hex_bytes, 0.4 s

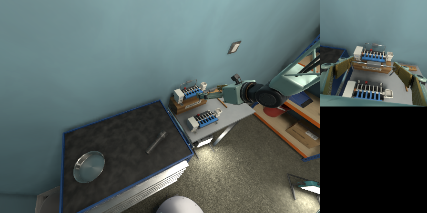R 305 530 545, -32 65 69, 91 0 42, 150. Camera 819, 0 78 62, 100 0 0

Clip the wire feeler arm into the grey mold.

5B78019FC7FC8197F739E
